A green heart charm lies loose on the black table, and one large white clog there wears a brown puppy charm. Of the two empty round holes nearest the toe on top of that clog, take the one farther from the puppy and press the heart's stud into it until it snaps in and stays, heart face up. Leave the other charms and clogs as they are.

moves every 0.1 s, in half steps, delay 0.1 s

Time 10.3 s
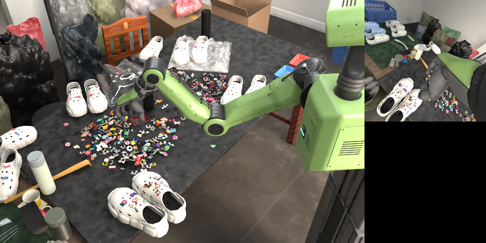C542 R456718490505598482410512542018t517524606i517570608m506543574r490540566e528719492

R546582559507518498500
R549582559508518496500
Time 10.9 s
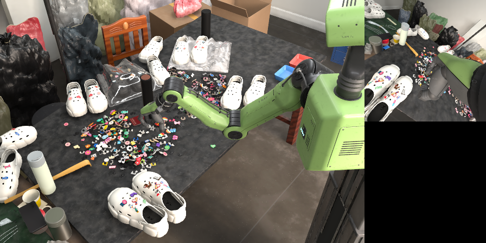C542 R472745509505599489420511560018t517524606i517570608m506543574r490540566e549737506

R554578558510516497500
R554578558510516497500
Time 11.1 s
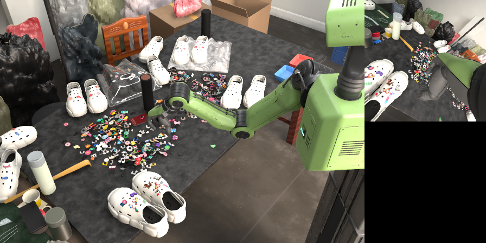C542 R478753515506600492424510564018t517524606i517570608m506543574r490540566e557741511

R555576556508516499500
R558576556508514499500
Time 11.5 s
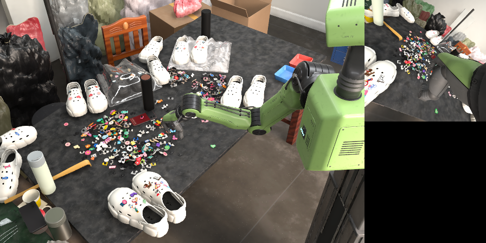C542 R490770527506600497432506573018t517524606i517570608m506543574r490540566e574745520

R558574556507512500500
R561574555506512499500
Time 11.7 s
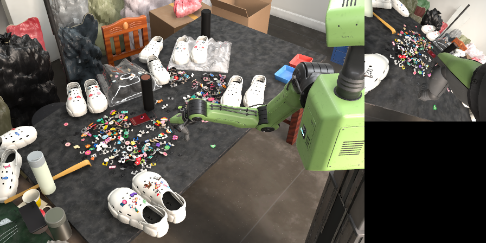C542 R496778533506600499435504576018t517524606i517570608m506543574r490540566e582745525

R563574557506512499500
R564570555504512501500
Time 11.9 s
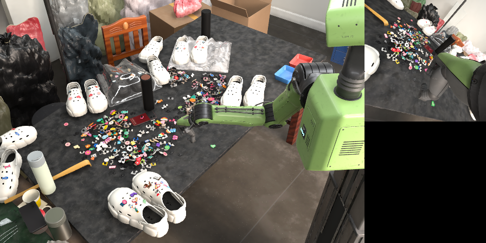C542 R503786539506600501439503579018t517524606i517570608m506543574r490540566e590744528

R568570556504512501500
R568568556503512500500
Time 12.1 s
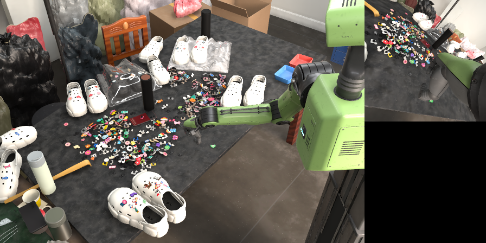C542 R510794545506600502442501582018t517524606i517570608m506543574r490540566e596742532

R570564557503512500500
R573560557503512500500
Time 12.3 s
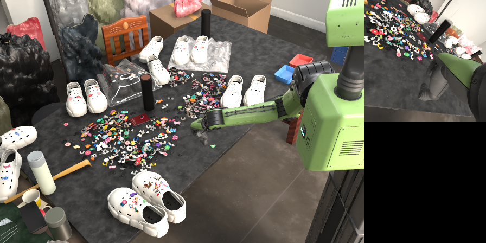C542 R518801552506600503446501584018t517524606i517570608m506543574r490540566e602740535

R574556555502512501500
R571550553502510501500
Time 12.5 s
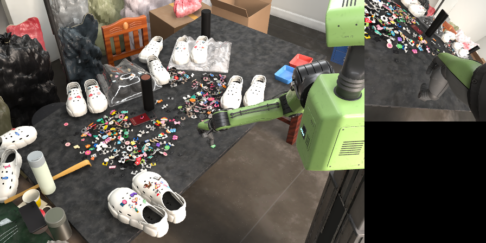C542 R526808558506600503450500587018t517524606i517570608m506543574r490540566e607737537

R555536541501508498500
R537522527501506498500
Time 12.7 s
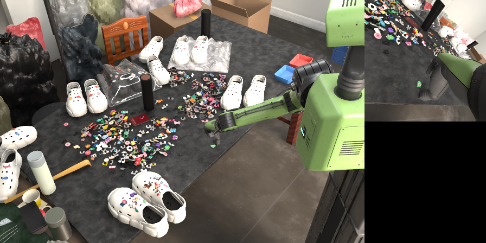C542 R532812563506600503453500588018t517524606i517570608m506543574r490540566e610735539

R518510513
hold
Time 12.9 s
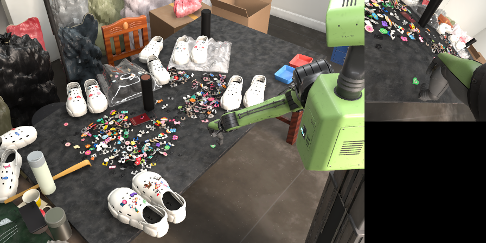C542 R535813564506600503454500589018t517524606i517570608m506543574r490540566e611735540

hold
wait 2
R492502497500494500500
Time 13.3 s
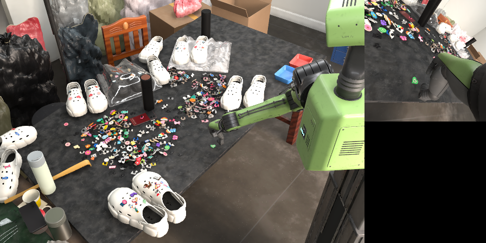C542 R535813564506600503454500589018t517524606i517570608m506543574r490540566e611735540

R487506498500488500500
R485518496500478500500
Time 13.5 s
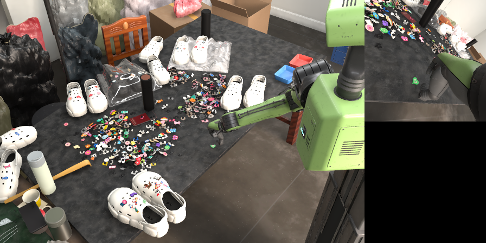C542 R533814564506600504450500587018t517524606i517570608m506543574r490540566e611735539

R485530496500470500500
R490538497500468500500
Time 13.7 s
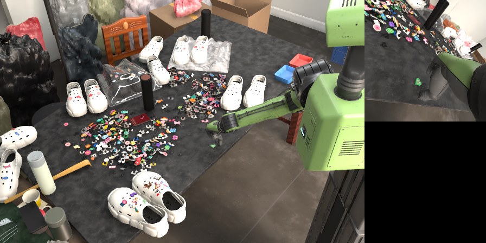C542 R531817564506600504441500581018t517524606i517570608m506543574r490540566e610736538

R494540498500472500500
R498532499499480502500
